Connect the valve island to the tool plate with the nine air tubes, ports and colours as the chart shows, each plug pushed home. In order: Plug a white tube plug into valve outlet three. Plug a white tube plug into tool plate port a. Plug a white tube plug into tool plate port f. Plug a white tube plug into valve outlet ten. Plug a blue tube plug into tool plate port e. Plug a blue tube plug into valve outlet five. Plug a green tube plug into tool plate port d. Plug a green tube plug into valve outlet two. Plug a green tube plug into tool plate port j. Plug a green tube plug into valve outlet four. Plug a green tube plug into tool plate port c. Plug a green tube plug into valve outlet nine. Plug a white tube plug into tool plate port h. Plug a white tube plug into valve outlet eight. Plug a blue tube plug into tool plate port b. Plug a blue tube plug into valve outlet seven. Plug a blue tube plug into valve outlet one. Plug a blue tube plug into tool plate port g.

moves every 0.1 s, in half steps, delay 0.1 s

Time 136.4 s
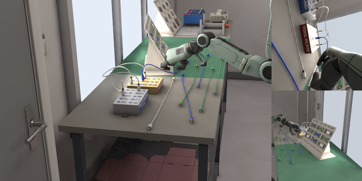C519 R543643733495577564400494500014t522533628i523580630m508553589r486549579e638619644

R557512560475558498500
R553512557476558500500
R549510557478558504500
R543508555477558508500
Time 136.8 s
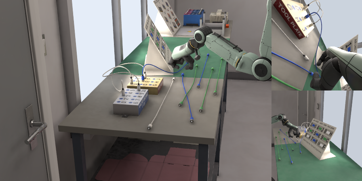C519 R556646745519588544410498543014t522533628i523580630m508553589r486549579e632618651

R538506553479558512500
R530502550482556513500
R525500548483556515500
R519496546486558518500
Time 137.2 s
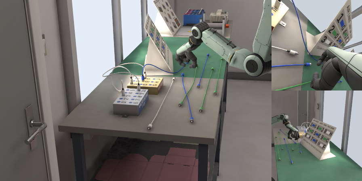C519 R564647756524595519437500577014t522533628i523580630m508553589r486549579e626617659

R519496544489558518500
R516496543490556520500
R517494545493556523500
R516494543498556523500
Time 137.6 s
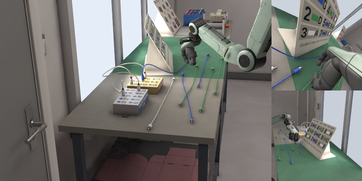C519 R567647765513599501476502597014t522533628i523580630m508553589r486549579e621614669

R516494543499556522500
R515492542504556522500
R514494540507556523500
R512494541508556523500
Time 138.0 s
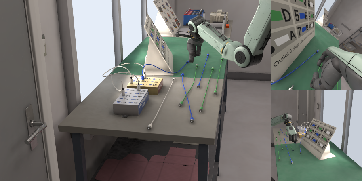C519 R570645775494600500520502598014t522533628i523580630m508553589r486549579e619611675

R513494542510556522500
R513494542514556520500
R511494541516556519500
R510492540519556518500
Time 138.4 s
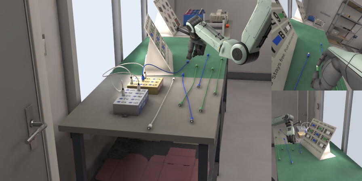C519 R572644785479597514559501580014t522533628i523580630m508553589r486549579e616609679

R511492541520556515500
R508498540519552513500
R505506540520546510500
R501516535516536506500
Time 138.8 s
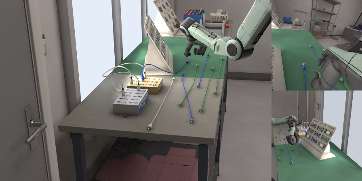C519 R574643795478590537587500550014t522533628i523580630m508553589r486549579e611605684

R497524528508522503500
R498522519504510500500
R499510507503502501500
R500500500
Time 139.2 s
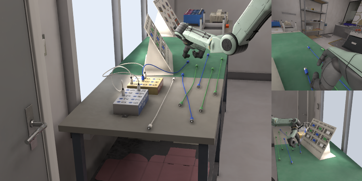C519 R574647801483587545593499537014t522533628i523580630m508553589r486549579e607600690

hold
hold
R494510516
R490522531
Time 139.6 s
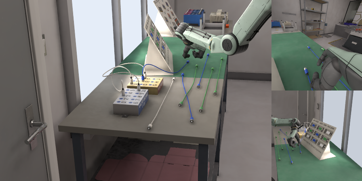C519 R574647801482587546593500537014t522533628i523580630m508553589r486549579e607601690

R488528536
R488530536498502501500
R489528529
R491524519
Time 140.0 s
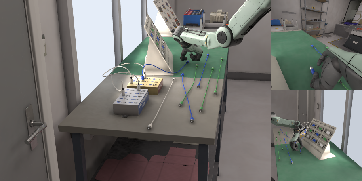C519 R571654809482588545593500536014t522533628i523580630m508553589r486549579e603594698

R495522513
R497518508
R500514504
R499510503
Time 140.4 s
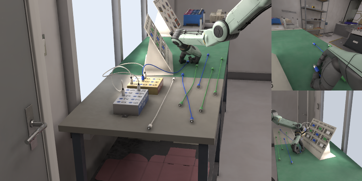C519 R570659812482588545593500536014t522533628i523580630m508553589r486549579e600588703

R500506500
hold
Rt500499501
R500502500t500501501i500499501
Rt500504501i500496501
Ri500495500
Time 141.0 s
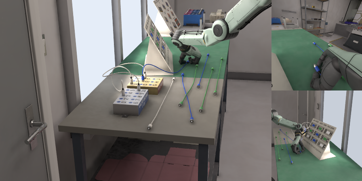C519 R570659812482587545593500536013t523534629i523579630m508553589r486549579e599587704

Ri500495500
Rt499502500i500495500
Ri500495500
Rt499502500i501495500
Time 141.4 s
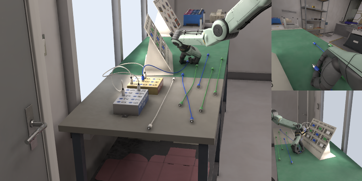C519 R570659812482587545593501536006t523537629i524573631m508553589r486549579e599587704

Rt499498500i500499500
Rt500505497i501495497m500500499r500500499
Rt501511494i502489493m500500496r500500496
Rt502516492i503486491
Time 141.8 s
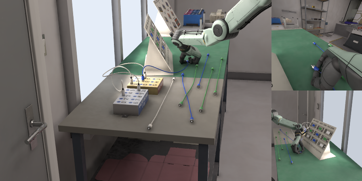C519 R570660812482588545593500536003t523539627i524569630m508553588r486549579e599587704

R500492500t501511495i502490494m500500496r500500496
R500482500t501508498i501492497m500500496r500500497
R500472500t501504500i501495499m500500496r500500497
R500466500m500500496r500501497
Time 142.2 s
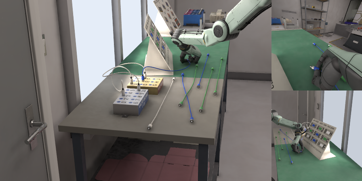C519 R570657812482588545593500536000t522542627i525568629m508553583r487549574e599588703

R500476500m500500496r500501497
Rt502507498i501493497r500501497
Rm500500497r500501497
Ri501492497m500501497r500501497
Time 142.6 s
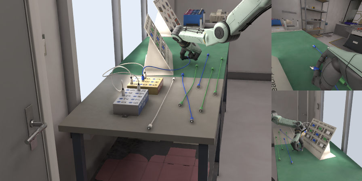C519 R570653812482588545593500536000t522541628i525568630m508553578r486550570e600589702

Rt502507498r500501498
R498498496499498498500r500501499
R494492483496490497500
R490488465494482496500
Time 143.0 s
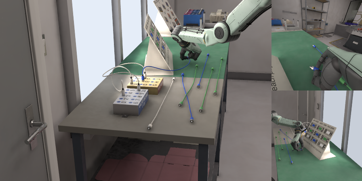C519 R570653812482588544593500538001t522541628i524567631m508554576r486551567e600589702

R488482450491474495500t502509496i502492495
R486476442489468494500t502511495i502490494
R484476437488466493500t502512494i502489493
R478472429486460489500t503514494i502487492
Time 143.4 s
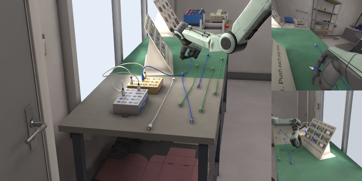C519 R567649800478592533583500556000t522542628i525567631m508554576r486552567e606599691

R474466420484454485500t503516493i503485491
R468462413483450483500t504517492i504484490
R463458411484446481500
R457454412485442478500t504516492
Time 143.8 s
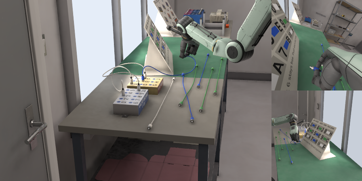C519 R561641781481597515558499582000t522542628i524567631m508554576r486552567e610607680

R454452416487442477500
R449452420490442478500
R447450423493442477500
R441446430495442476500
